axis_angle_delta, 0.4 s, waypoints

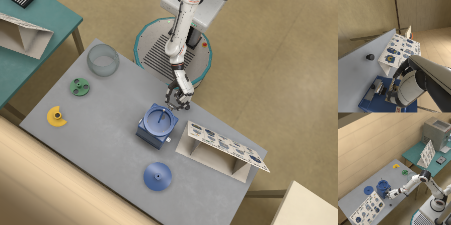R 606 260 885, 70 -1 -71, 1 100 -1, 30, tips 22 31 176, 22 101 178, 9 64 89, -14 60 80, -31 60 72. Base. Camera 1108 319 2263, -31 -4 -95, -53 84 14

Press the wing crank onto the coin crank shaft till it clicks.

position: 0.9 -0.5 0.0; gripper: 1.4; thumb: 0.5 3.9 -1.1; index: 0.5 -3.8 -1.2; middle: 0.0 0.0 0.0; ring: 0.0 0.0 0.0; little: 0.1 -0.1 0.1
base: 0.0 0.0 0.0
